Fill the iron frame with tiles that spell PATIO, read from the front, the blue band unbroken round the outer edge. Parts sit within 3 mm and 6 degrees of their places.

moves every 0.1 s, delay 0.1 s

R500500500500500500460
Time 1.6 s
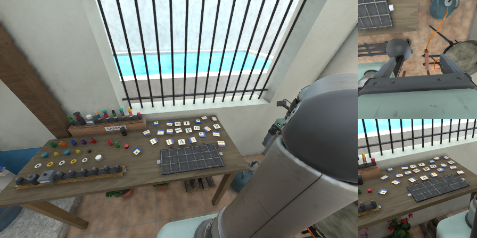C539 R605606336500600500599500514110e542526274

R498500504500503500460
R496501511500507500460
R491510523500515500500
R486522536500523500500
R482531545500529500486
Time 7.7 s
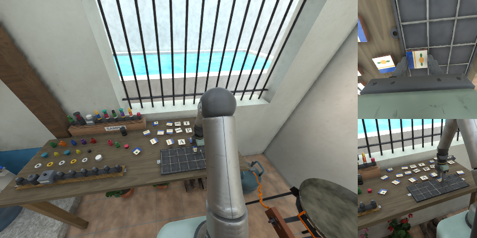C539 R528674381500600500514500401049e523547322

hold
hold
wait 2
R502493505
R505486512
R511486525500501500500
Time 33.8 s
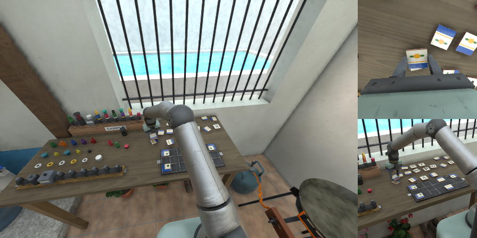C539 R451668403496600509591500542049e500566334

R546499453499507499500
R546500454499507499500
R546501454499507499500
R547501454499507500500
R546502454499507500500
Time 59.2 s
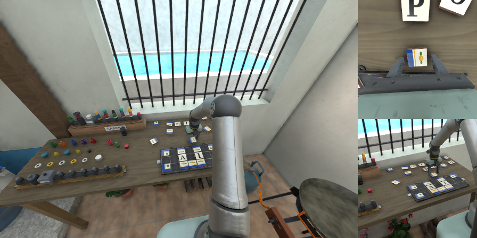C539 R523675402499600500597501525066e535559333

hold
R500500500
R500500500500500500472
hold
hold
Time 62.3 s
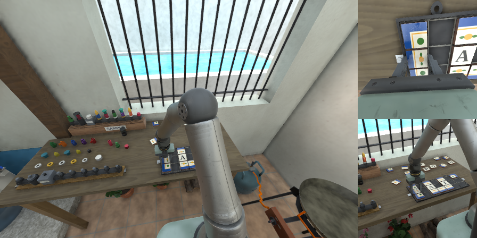C539 R475674359499600500599501514049e508544315

hold
hold
hold
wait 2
R498493505500499500500
R494486511500497500500
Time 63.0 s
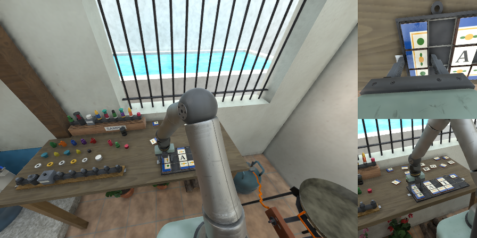C539 R475674360500600500599500514066e508544315

R486486522500493500500
R479490531500490500500
R475494539500488500500
R474496542500486500500
R473500543500486500500
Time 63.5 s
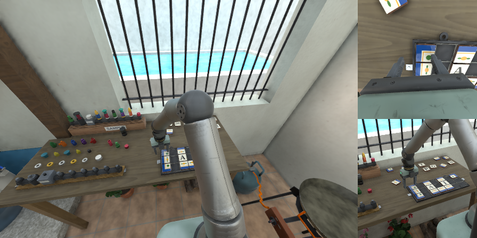C539 R467668373500600500596500528066e507549320

R473503543501486500500
R474505541501487500500
R476507537501488500500
R482510528500491501500
R489511517500494501500
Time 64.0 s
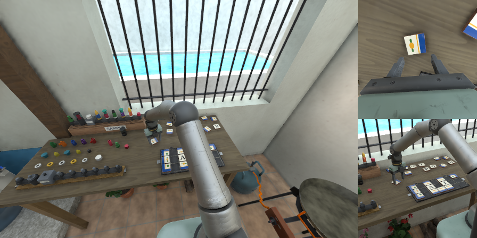C539 R452671397500600500585500553066e499569335

R496507508
R498503502
hold
R500500500
R500500500
R500503500
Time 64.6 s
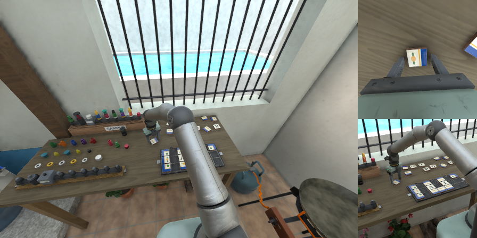C539 R450673400500600500583501556066e498572337

R500507499e502503503
R500506499
R500503500500500500472
hold
hold
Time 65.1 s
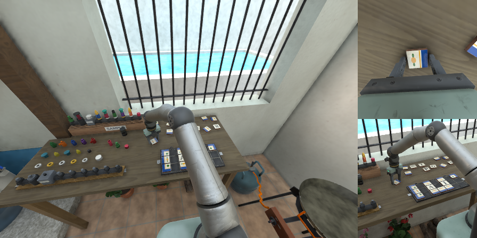C539 R450676400500600500583500556049e499573338

hold
R501498500
R505490497500497500500
R510482493500491500500
R523481485500480500500
R536486476500469500500
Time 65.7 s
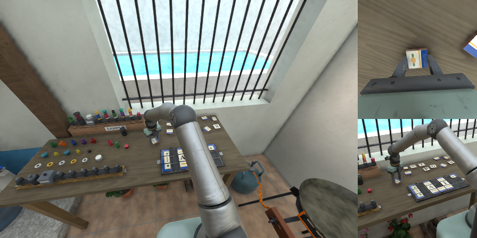C539 R453671398500600500576500564049e504566335

R547490469500461500500
R551494465500456500500
R551499466499456500500
R547503469499460500500
R534507477499470500500
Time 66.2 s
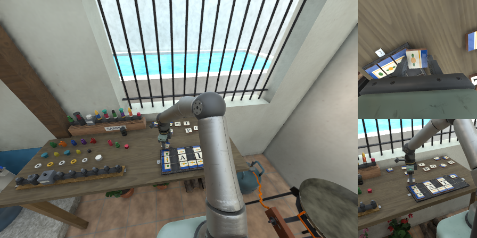C539 R479667381500600500511500599049e526551326

R521510485500481499500
R509507493500491499500
R503502498
hold
hold
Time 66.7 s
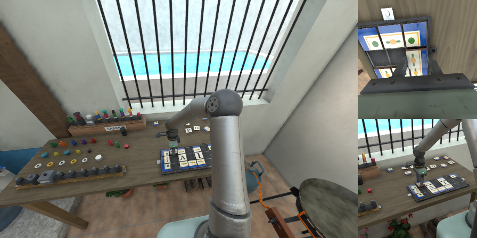C539 R487671375500600500486500599049e530550325

R500505500
R500510500
R500510500
R500506500
R500503500
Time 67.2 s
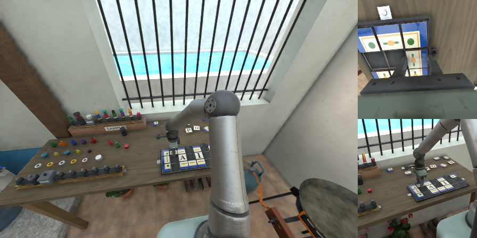C539 R487674375500600500486500599049e529551327

R500501500500500500517
hold
hold
hold
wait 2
R499493506
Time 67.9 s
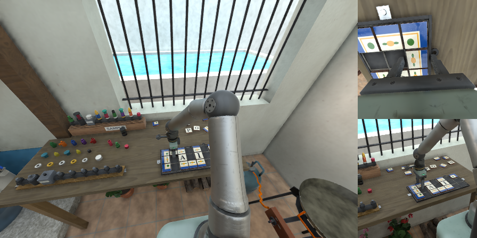C539 R487674375500600500486500599066e529552327

R497487514500501500500
R495486527500502500500
R493489539500503500500
R491494548500503500500e498524522
R490497552500504500500
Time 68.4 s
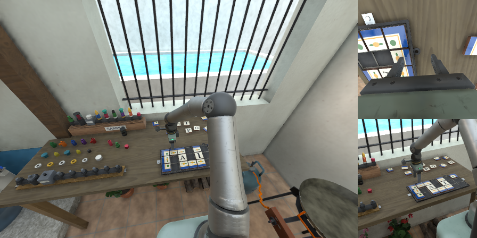C539 R485669389500600500490500599066e529555330

R490500553500504500500
R490502552501503500500
R491505551501504500500
R491508547
R493511534501502500500
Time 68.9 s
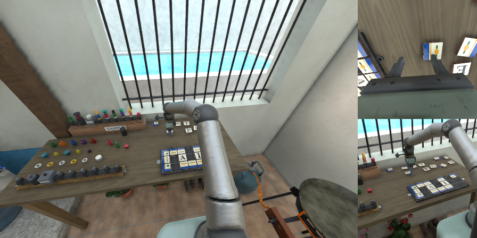C539 R480669417500600499497501600066e523574344

R496512521501502500500
R498507510
hold
R499500500
hold
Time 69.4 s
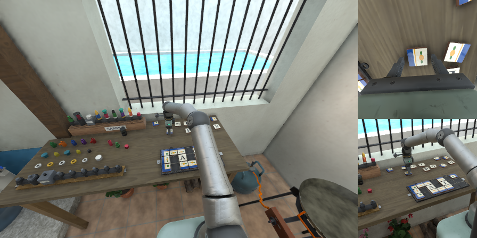C539 R478673425500600500498500600066e518586349

R500501500
R500504500
R500507501500499500500
R499506501
R500502500500500500472
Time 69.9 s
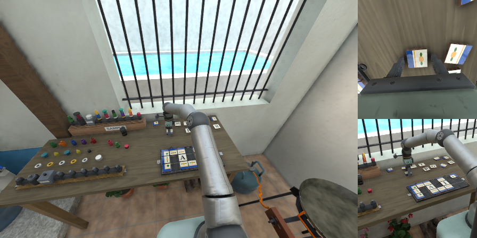C539 R478676425500600500498500600066e517587350

R500500500
hold
hold
R500498499
R501490494
R503482487500499500500
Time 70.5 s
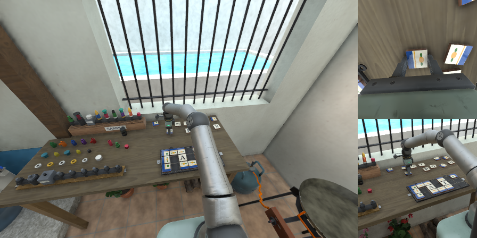C539 R478675425500600500498500600049e517587349

R505483473
R507489459500498500500
R509492449
R510494445499498500500
R510496444499497500500e516464473
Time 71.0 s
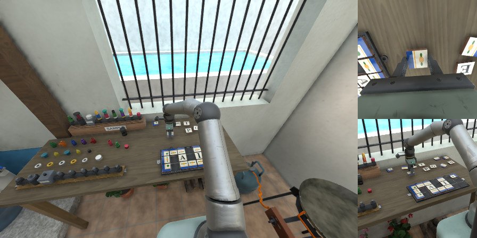C539 R481668405500600501495499600049e526563337

R510497443499497500500
R510498443499498500500
R510500444499498500500
R510501444499497500500
R509501444499497500500
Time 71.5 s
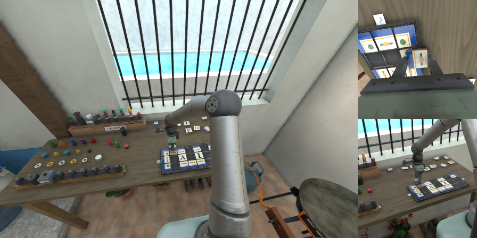C539 R487667374500600500490500600049e530546321

R509503447500498500500
R509505452500498500500
R506506464
R504507477499499500500
R502505490
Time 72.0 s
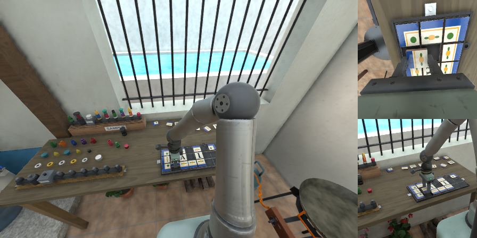C539 R491669349500600501487499599049e529539311

hold
R500500500
hold
hold
R499505500
R499510500
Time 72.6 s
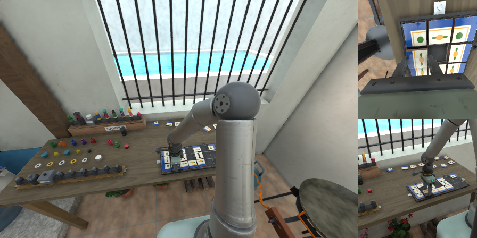C539 R491671348500600500486500599049e529539311

R500509500
R500506500
hold
R500501500500500500517
hold
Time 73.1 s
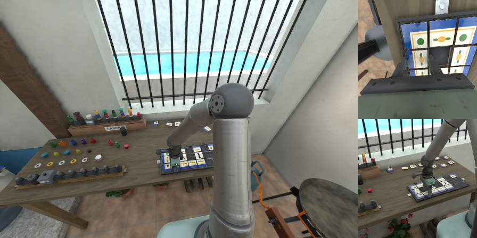C539 R491674348500600500486500599063e528541313

hold
hold
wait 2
R498493505500502500500
R494486512500505501500
R487486526500511503500
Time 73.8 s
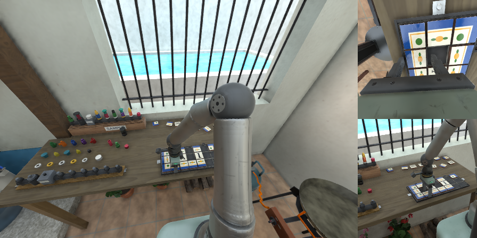C539 R490671350499600500490500599066e529540313

R481490539500516505500
R477493548500520506500
R474494553500522507500
R473496556501523507500
R474498556503523507500
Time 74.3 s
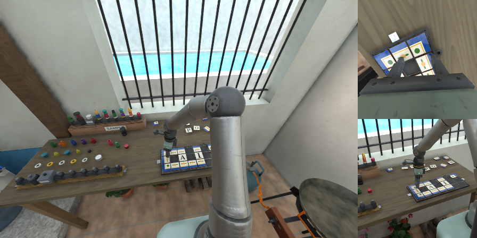C539 R477667376488599502527501596066e527548323

R473498556504523507500
R474499557504523506500
R474500557504523506500
R474501556505523506500
R475502557505523505500
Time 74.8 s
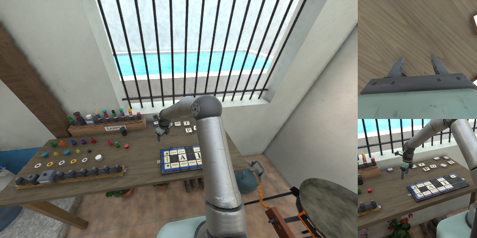C539 R463667407481597516565501576066e517561335

R475503558506522505500
R475504558507523504500
R476504557507523504500
R477505555507522503500
R480507551507520502500
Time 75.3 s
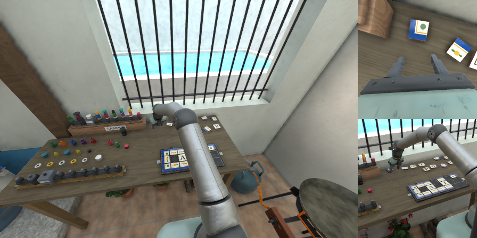C539 R451669438484593533591500542066e499583343

R484509537505515502500
R490510523504509501500
R496506512
R498502503501501500500
hold
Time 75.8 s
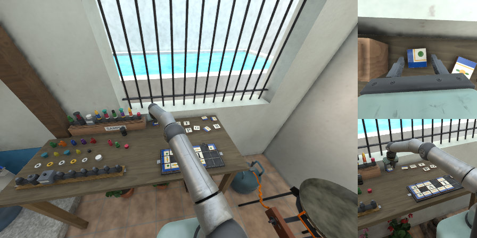C539 R446672450489591540596500527066e492601346

R500500500
hold
R500500501
R499500503
R497501504500501500500
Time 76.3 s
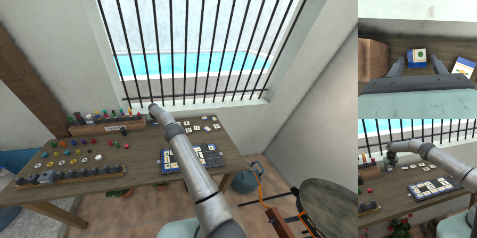C539 R445672451489591541596500527066e491603347

R497504503
R499507501
R500506501
R500503500500500500472
hold
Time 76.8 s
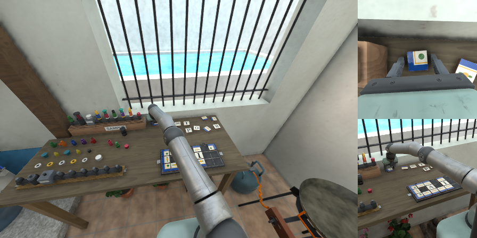C539 R445674451489591541597500526066e490607347

R500500500
hold
R501498500500499500500
R504490497500498500500
R509483493500497500500
R519484485500493500500
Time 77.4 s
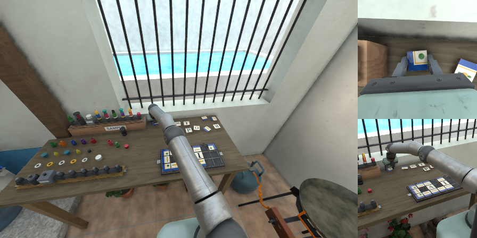C539 R446672450488591540596500528049e493599346

R528491477500490500500e533442494
R536494471500487500500e541445492
R543495464499484500500
R548497459499482500500
R550497458499481500500
